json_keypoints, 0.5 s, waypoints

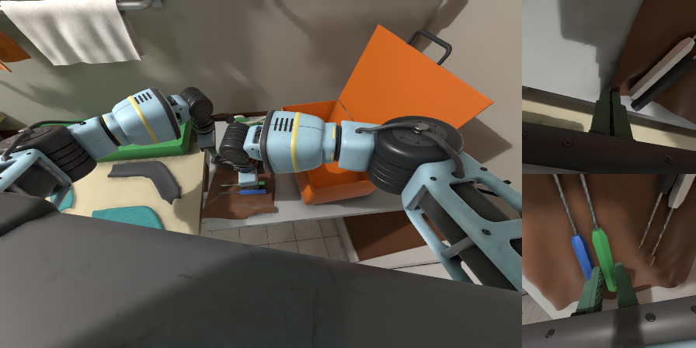R 460 78 808, 10 -14 -98, 97 24 6, 17. L 567 255 800, 1 0 -100, -95 -31 -1, 2. Base. Head 9 57. Camera 178 11 1308, 53 9 -84, 16 -99 0
{"right": {"points": [447.6, 95.3, 925.8, 441.9, 73.8, 806.4, 477.5, 82.6, 808.8]}, "left": {"points": [566.1, 254.8, 919.8, 556.4, 251.7, 799.7, 577.0, 258.4, 799.8]}, "base": [0.0, 0.0, 0.000], "head": [0.162, 0.999]}

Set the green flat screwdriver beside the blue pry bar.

{"right": {"points": [448.4, 95.2, 920.3, 450.6, 75.7, 801.5, 470.3, 80.5, 802.8]}, "left": {"points": [566.3, 255.0, 919.9, 557.4, 252.1, 799.8, 576.4, 258.3, 800.0]}, "head": [0.161, 0.999]}
